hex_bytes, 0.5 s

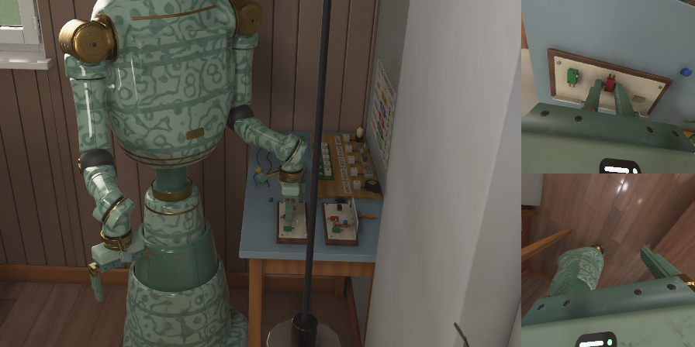R -310 910 1144, 0 100 0, -78 0 -62, 110. L 100 938 1518, 0 100 -1, 1 1 100, 24. Base. Camera 972, 1 47 88, 100 -2 0

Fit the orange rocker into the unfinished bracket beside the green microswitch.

800800800800800800000801807775800800800CC0800800800
